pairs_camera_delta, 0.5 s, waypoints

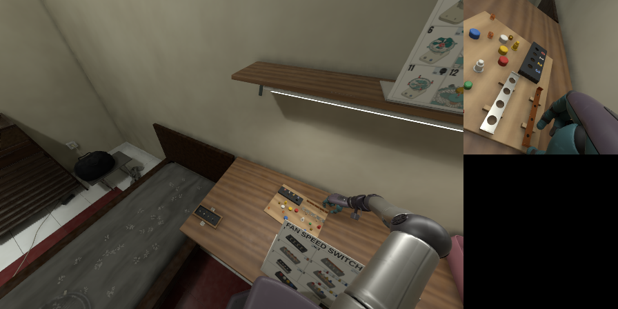R 560 315 893, 0 72 69, -64 -53 55, 15, tips 15 26 124, 15 68 125, 6 44 75, -10 40 66, -22 39 60. Base. Camera 896, 0 -73 -69

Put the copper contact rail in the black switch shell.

position x=+0 y=+18 z=+16 grip=+1 thumb thumb_x=+0 thumb_y=+0 thumb_z=+1 index index_x=+0 index_y=+0 index_z=+0 middle middle_x=+0 middle_y=+0 middle_z=+0 ring ring_x=+0 ring_y=+0 ring_z=+0 little little_x=+0 little_y=+0 little_z=+0 | base forward=+0 left=+0 turn_left=+0.0
